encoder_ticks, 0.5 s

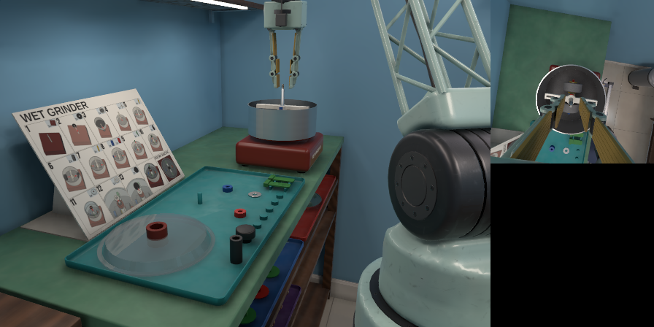R joints 57 31 82 -1 64 -149, 476 -712 275, 0 -5 -100, -100 -3 0, 38. Torso joints 22. Base. Camera 118 536 408, 35 -88 -31, -93 -37 0
2701,2406,2984,2032,2774,356,38,22,0,0,2048

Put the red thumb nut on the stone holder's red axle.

2656,2329,3169,2020,2657,411,38,22,0,0,2048
